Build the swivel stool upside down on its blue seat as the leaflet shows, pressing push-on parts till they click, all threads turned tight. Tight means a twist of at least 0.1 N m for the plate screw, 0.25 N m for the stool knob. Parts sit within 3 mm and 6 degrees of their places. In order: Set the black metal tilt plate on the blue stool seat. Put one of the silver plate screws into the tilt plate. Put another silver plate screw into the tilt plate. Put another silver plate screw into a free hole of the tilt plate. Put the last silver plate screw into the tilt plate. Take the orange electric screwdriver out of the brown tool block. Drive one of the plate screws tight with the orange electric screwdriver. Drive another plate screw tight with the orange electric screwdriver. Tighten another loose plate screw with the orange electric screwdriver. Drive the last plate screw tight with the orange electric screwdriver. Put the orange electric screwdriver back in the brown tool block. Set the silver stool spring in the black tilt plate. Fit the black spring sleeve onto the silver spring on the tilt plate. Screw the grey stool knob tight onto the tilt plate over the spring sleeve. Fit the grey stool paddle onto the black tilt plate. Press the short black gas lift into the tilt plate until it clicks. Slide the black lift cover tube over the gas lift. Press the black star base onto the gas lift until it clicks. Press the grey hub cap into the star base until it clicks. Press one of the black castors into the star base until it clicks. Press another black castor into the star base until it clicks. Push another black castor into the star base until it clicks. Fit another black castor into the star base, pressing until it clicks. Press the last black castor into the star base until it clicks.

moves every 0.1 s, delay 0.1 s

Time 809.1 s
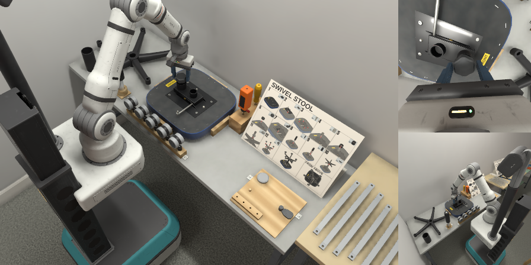C551 R479783556500600500407500536057e445656504

R500500500500463500500
R500500500500444500500
R500500499500437500500
R500500500500436500500
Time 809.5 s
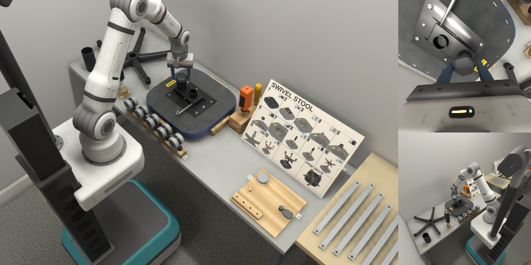C551 R479783556500600500400500493057e445656504

R500499500500435500500
R500499500500435500500
R500500499500436501500
R500500500500436501500
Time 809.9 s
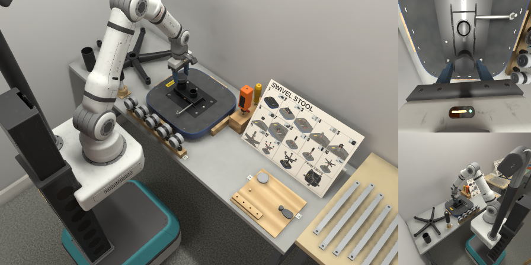C551 R479783556501600500453500412057e445656504

R500500500500436500500
R500500500500436500500
R499500500500436500500
R500500500500435500500
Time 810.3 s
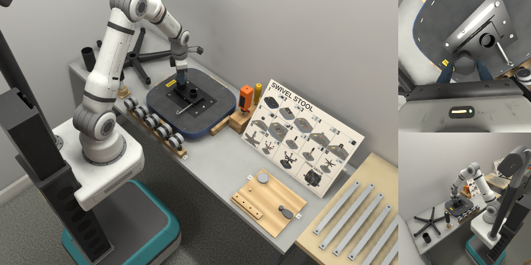C551 R479783556500600500529500404057e445656504

R500499500500435500500
R500499500500436500500
R500500500500436500500
R500500500499436500500
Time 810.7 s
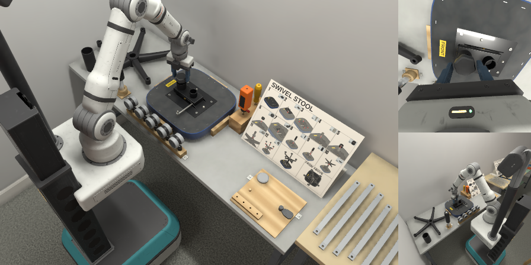C551 R479783556500600500593500463057e445656504

R500500500499436500500
R500500500500435501500
R500500499500435501500
R500499499500436500500
